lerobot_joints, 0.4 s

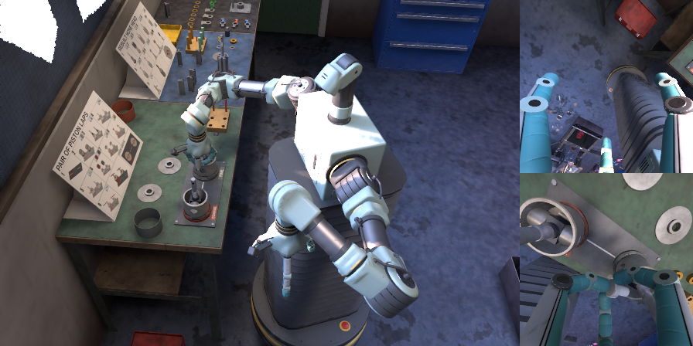R joints 64 49 -62 121 130 -137 -136, 417 -247 136, 0 -4 -100, -28 -96 4, 11, tips 0 -3 129, 18 8 131, -17 8 131. L joints 136 73 -99 123 -117 147 -49, 305 368 385, 0 0 -100, 72 -70 0, 142, tips 0 82 147, 71 -41 147, -71 -41 147. Torso joints 389. Base. Camera 551 954 1390, -20 -65 -73, -96 27 2
{"right_j1.pos": 63.6, "right_j2.pos": 49.0, "right_j3.pos": -61.7, "right_j4.pos": 121.3, "right_j5.pos": 129.6, "right_j6.pos": -136.5, "right_j7.pos": -136.0, "right_grip.pos": 8, "right_thumb_x.pos": 0.0, "right_thumb_y.pos": -3.2, "right_thumb_z.pos": 129.4, "right_index_x.pos": 17.7, "right_index_y.pos": 8.5, "right_index_z.pos": 131.2, "right_middle_x.pos": -16.7, "right_middle_y.pos": 7.5, "right_middle_z.pos": 131.1, "left_j1.pos": 136.4, "left_j2.pos": 73.4, "left_j3.pos": -98.5, "left_j4.pos": 122.9, "left_j5.pos": -117.3, "left_j6.pos": 146.8, "left_j7.pos": -48.6, "left_grip.pos": 100, "left_thumb_x.pos": 0.0, "left_thumb_y.pos": 82.0, "left_thumb_z.pos": 146.6, "left_index_x.pos": 71.1, "left_index_y.pos": -41.0, "left_index_z.pos": 146.5, "left_middle_x.pos": -71.1, "left_middle_y.pos": -41.0, "left_middle_z.pos": 146.5, "t1.pos": 389.2, "forward.pos": 0.0, "left.pos": 0.0, "turn_left.pos": 0.0}

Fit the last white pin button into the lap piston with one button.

{"right_j1.pos": 50.4, "right_j2.pos": 46.6, "right_j3.pos": -57.1, "right_j4.pos": 118.0, "right_j5.pos": 115.5, "right_j6.pos": -133.2, "right_j7.pos": -144.0, "right_grip.pos": 0, "right_thumb_x.pos": 0.0, "right_thumb_y.pos": -2.2, "right_thumb_z.pos": 128.1, "right_index_x.pos": 6.9, "right_index_y.pos": 7.0, "right_index_z.pos": 126.0, "right_middle_x.pos": -5.8, "right_middle_y.pos": 6.2, "right_middle_z.pos": 125.0, "left_j1.pos": 136.5, "left_j2.pos": 73.4, "left_j3.pos": -98.5, "left_j4.pos": 122.9, "left_j5.pos": -117.3, "left_j6.pos": 146.9, "left_j7.pos": -48.6, "left_grip.pos": 100, "left_thumb_x.pos": 0.0, "left_thumb_y.pos": 82.0, "left_thumb_z.pos": 146.6, "left_index_x.pos": 71.1, "left_index_y.pos": -41.1, "left_index_z.pos": 146.5, "left_middle_x.pos": -71.1, "left_middle_y.pos": -41.0, "left_middle_z.pos": 146.5, "t1.pos": 389.2, "forward.pos": 0.1, "left.pos": 0.0, "turn_left.pos": 0.0}
